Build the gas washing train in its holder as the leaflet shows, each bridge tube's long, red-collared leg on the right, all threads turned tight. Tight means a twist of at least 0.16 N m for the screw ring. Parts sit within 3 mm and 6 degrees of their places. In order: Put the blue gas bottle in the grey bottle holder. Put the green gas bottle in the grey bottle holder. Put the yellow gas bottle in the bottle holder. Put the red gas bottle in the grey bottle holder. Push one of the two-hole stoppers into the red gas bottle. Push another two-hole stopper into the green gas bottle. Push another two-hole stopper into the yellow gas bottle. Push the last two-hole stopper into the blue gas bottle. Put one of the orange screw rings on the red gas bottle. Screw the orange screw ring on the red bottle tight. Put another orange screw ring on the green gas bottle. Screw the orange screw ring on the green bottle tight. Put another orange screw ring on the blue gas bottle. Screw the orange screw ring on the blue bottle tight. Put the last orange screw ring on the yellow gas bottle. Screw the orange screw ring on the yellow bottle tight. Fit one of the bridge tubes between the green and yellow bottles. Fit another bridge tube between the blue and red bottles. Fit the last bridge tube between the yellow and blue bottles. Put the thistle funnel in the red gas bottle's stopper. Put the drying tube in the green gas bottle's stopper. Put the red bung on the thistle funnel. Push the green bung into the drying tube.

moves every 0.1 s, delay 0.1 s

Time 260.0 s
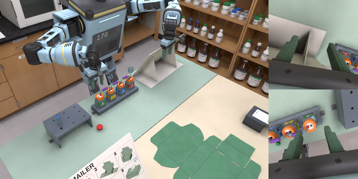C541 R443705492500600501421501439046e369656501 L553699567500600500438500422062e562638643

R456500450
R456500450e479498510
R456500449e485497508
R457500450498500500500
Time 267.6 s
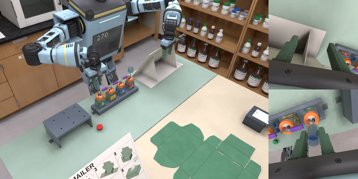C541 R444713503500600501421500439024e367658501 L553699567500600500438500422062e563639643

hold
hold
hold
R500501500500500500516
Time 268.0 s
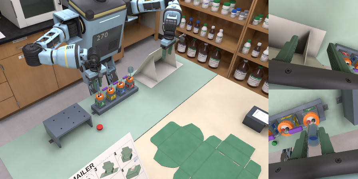C541 R443715503500600500421500439024e367658501 L553699567500600500438500422062e563639643

R500500500
hold
hold
hold
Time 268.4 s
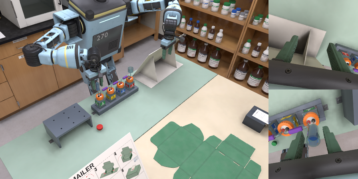C541 R443715503500600500421500439040e367658501 L553699567500600500438500422062e563639643

hold
hold
hold
hold
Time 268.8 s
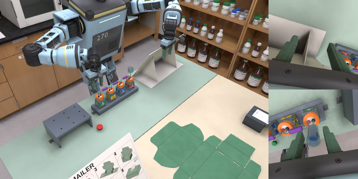C541 R443715503500600500421500439040e367658501 L553699567500600500438500422062e563638643

hold
hold
hold
hold
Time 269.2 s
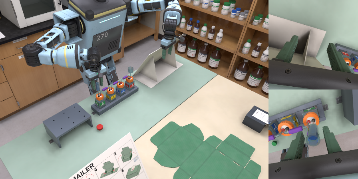C541 R443715503500600500421500439040e367658501 L553699567500600500438500422062e563639643

hold
R500493500
R500485500
R500475498500499500500
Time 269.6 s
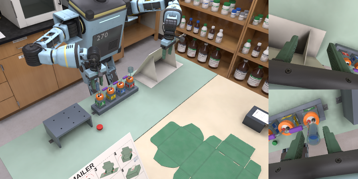C541 R444713503500600500421500439040e367658501 L553699567500600500438500422062e563639643

R500471493500498500518
R502478479500497500500
R503493467500495500500
R504514460500494500500
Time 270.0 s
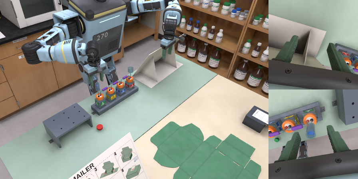C541 R444703497500600501423500436058e368655501 L553699567500600500438500422062e563638643

R504532459500494500500
R504545459500494500500e511510497
R504551460499494500500
R504554461499494500500
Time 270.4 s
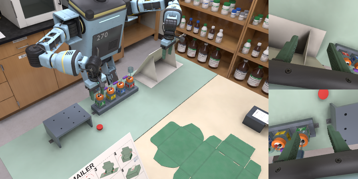C541 R446717479500600501429501429058e372659500 L553699567500600500438500422062e562638643

R503557465499494500500
R503554472499496499500
R502549480499497499500
R501536489e512512499
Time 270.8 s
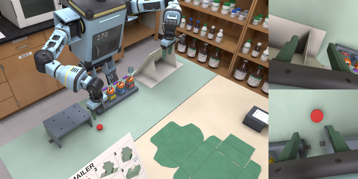C541 R447740466500600501434500425058e379666499 L553699567500600500438500422062e562638643

R500522494499499500500e507506499
R501510497
hold
hold
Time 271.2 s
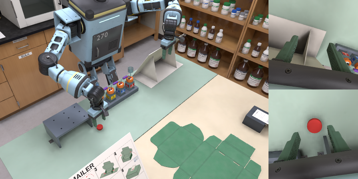C541 R447748463500600500436500423058e383670498 L553699567500600500438500422062e562638643

hold
hold
hold
R499505500
R498511500
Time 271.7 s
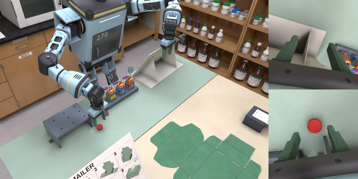C541 R447748463500600500436500424058e383670498 L553699567500600500438500422062e562638643

R498518500
R498523500
R498520500
R499514500
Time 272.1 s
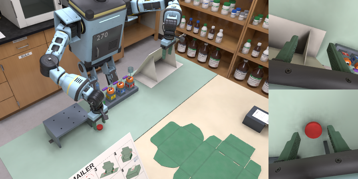C541 R446756463499600500435500424058e384673499 L553699567500600500438500422062e562638643

R500507500
R500504500
hold
hold
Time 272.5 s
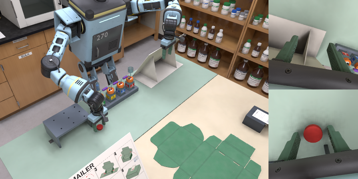C541 R446759463500600500436500424058e385675499 L553699567500600500438500422062e562638643

R500500500500500500460
R500500500500500500460
R500500500500500500460
R500500500501500500463
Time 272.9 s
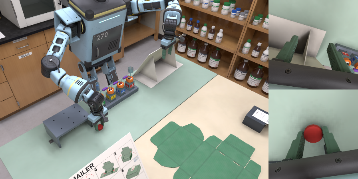C541 R446759463500600500436500424037e385675499 L553699567500600500438500422062e562638643

hold
R500500500500500500500
hold
hold
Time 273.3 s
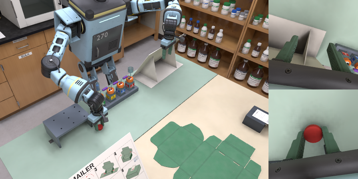C541 R446759463500600500436500424036e385675499 L553699567500600500438500422062e562638643

R500493500
R500483500
R500469500
R500459502e491480498
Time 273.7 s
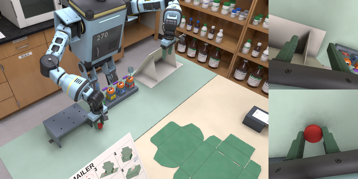C541 R446754463500600500435500424036e384674499 L553699567500600500438500422062e562638643

R504452507
R508452514
R515458528
R521464541
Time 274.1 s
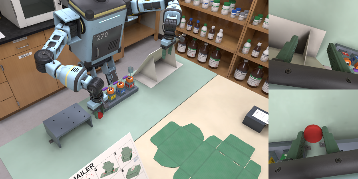C541 R448735468500600500435500424036e380666498 L553699567500600500438500422062e562638643

R526471550
R529477554e515491497
R530481556e521491496
R530481556e526492497
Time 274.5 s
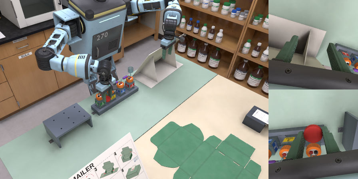C541 R460723489500600500435500424036e383662498 L553699567500600500438500422062e562638643

R529481556e531494497
R530479556e535492498
R529482556
R530480555
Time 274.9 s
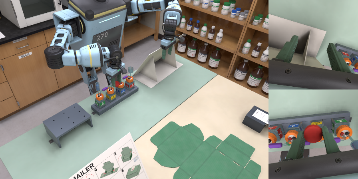C541 R472715514500600500435500424036e396659497 L553699567500600500438500422062e562639643

R529480555
R528482554e549488510
R527484550
R524488544
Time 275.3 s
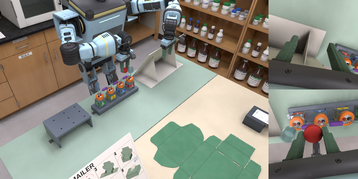C541 R485706537500600500436500424036e416655499 L553699567500600500438500422062e562638643

R517493531
R510496519500500500500
R504498509
hold
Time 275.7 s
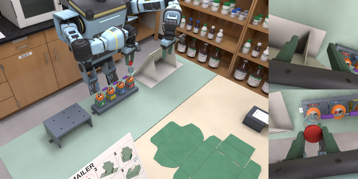C541 R491703550500600500436500424036e429652504 L553699567500600500438500422062e562638643

hold
hold
hold
R502507499
R503514499
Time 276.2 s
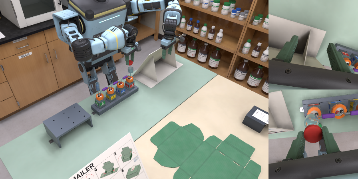C541 R491703550500600500435500424036e430652504 L553699567500600500438500422062e562638643

R503518500
R503517500
R502514500
R500511500
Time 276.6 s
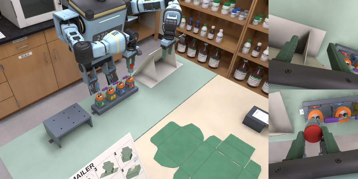C541 R493711549500600500435500424036e431656505 L553699567500600500438500422062e562638643

R500511500
R499514500
R499515500
R499517500
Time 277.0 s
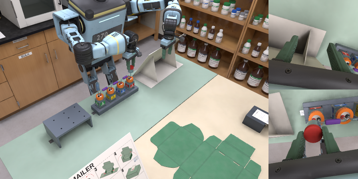C541 R493713550501600500435500424036e431658505 L553699567500600500438500422062e562638643

R499516500
hold
R499516500
hold
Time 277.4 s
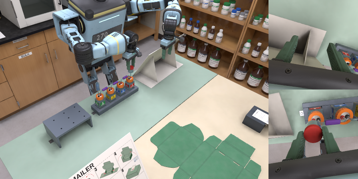C541 R493713550500600499435499424036e431658505 L552699567500600500438500422062e562639643

R499515500
R499509500
R499502500501499500517e498498499
R499501500
R499501500501500500500
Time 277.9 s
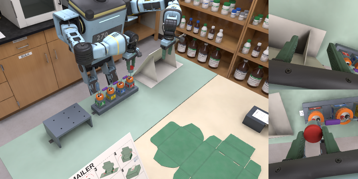C541 R493713549500600499436500423036e431658505 L553699567500600500438500422062e563639643

hold
hold
hold
R500500500
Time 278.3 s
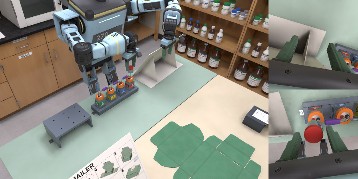C541 R493713549500600500436500423053e431657505 L553699567500600500438500422062e562638643

hold
hold
hold
hold
R500493500
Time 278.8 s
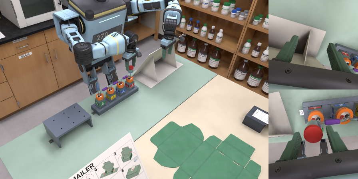C541 R493713549500600500436500423053e430657505 L553699567500600500438500422062e562638643

R499486501
R493480504
R485480509500500501493
R479493512
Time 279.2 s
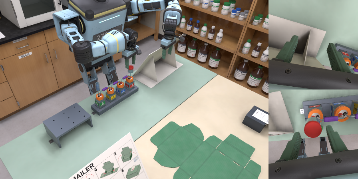C541 R491708550500600500436500423053e430655504 L553699567500600500438500422062e562638643

R475512514
R475533514
R477548514e493524497
R480557513e494530499
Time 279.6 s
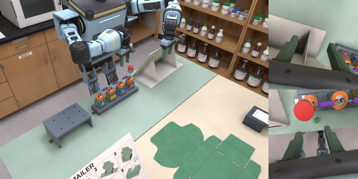C541 R482712556500600500436500423046e426657503 L553699567500600500438500422062e562638643

R482560512e495534501
R487558509501500500500e495535502
R492551506e497530503
R496536503
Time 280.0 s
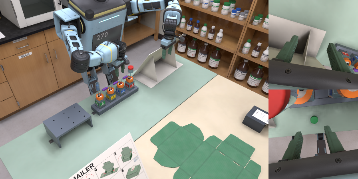C541 R474737560499600500436500423046e425671503 L553699567500600500438500422062e562638643

R499522501500500499500
R500510500
hold
hold
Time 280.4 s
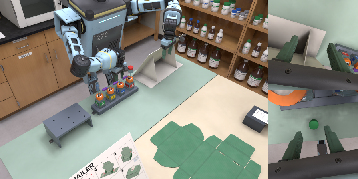C541 R473748561500600500436500423046e424677504 L553699567500600500438500422062e562638643

R500505500
R500511500
R500519500
R500523499
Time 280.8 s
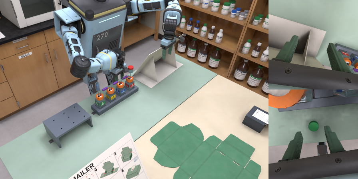C541 R473751561500600500436500423046e424679504 L553699567500600500438500422062e562638643

R500521500
R500514500
R500507500
R500503500
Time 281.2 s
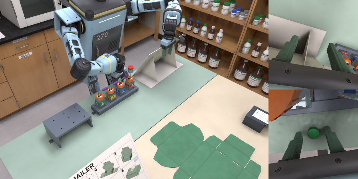C541 R473759561500600500436500423046e423683506 L553699567500600500438500422062e562638643

hold
hold
R500500500500500500460
R500500500500500500460
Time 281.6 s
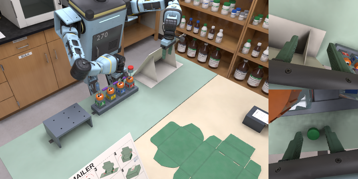C541 R473759561500600500436500423046e423684506 L553699567500600500438500422062e562638643

R500500500500500500460
hold
hold
hold
R500493500
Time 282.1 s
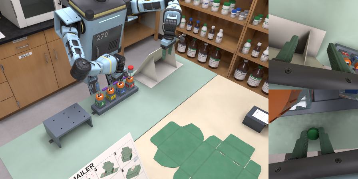C541 R473759561500600500436500423023e423684506 L553699567500600500438500422062e562638643

R500484500
R500469499e501480495
R499458498e501473493
R497451494e495470491
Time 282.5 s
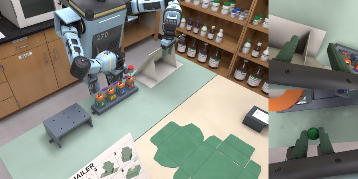C541 R473750560501600500436500423023e423680505 L553699567500600500438500422062e562638643

R493452488e488471490
R488452476e474468488
R482455465
R478460456
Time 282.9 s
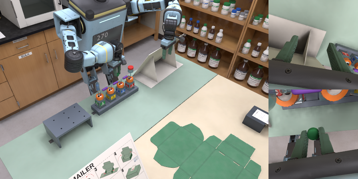C541 R469729553501600500436501423023e417667500 L553699567500600500438500422062e563639643

R475466451499500501500
R474468448
R475467447
R475468448
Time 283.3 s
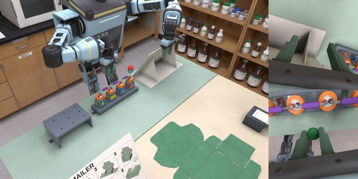C541 R459713532500600500436501423023e393657497 L553699567500600500438500422062e562638643

R475469448e457486509
R476474451e464490509
R479480457
R485490469
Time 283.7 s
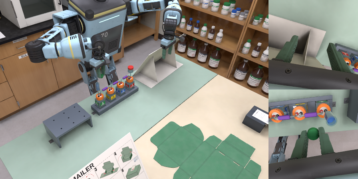C541 R448701510501600501436501424023e374652500 L553699567500600500438500422062e562638643

R491495480
R495499490
hold
hold
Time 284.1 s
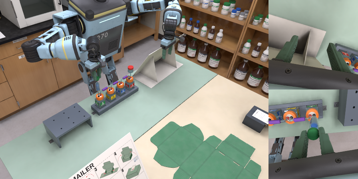C541 R444699503500600501436501423023e368652501 L553699567500600500438500422062e563638643

hold
R500507501
R499513501
R498516501
R498514500
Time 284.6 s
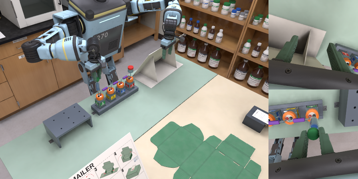C541 R444701503500600500436500423023e368653501 L553699567500600500438500422062e563638643

R499512500
R500511500
R500511500
R500513500
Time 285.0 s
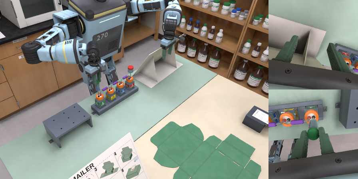C541 R444706503500600500436500423023e367655501 L553699567500600500438500422062e562638643

R500514500
R499515500
R499516500
hold
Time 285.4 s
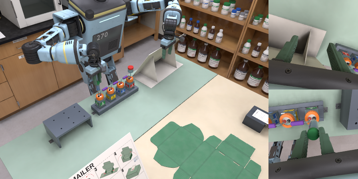C541 R444707503501600499436500424024e367655501 L553699567500600500438500422062e562638643

hold
hold
R498508500501499501500
R498502500501499501517
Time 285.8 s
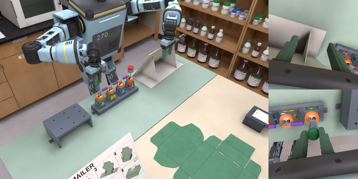C541 R444707503501600499436500424023e367656501 L553699567500600500438500422062e562639643

R499501500
hold
hold
hold
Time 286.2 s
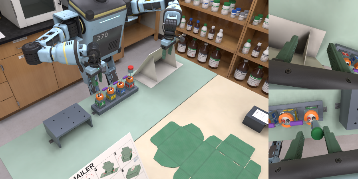C541 R444708503500600500436500423040e367656501 L553699567500600500438500422062e563639643

hold
hold
hold
R499501500500500500483
hold
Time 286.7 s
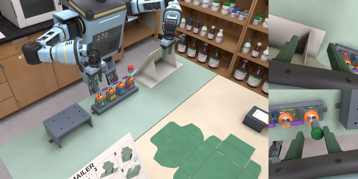C541 R444708503500600500436500423040e367656501 L553699567500600500438500422062e563638643

hold
hold
hold
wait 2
R499502499500500500516
